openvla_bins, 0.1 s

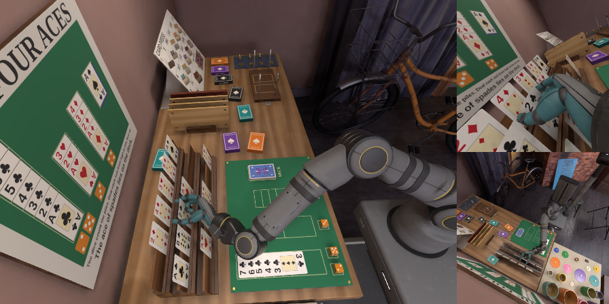R -137 159 649, -97 19 16, -4 -77 64, 30, tips 13 11 105, 13 69 105, 5 36 63. Base. Camera 1524, -4 -64 -77

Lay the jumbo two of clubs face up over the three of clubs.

128 128 128 128 128 128 93 128 128 128 128 128 128 128 128 127 128 128 128
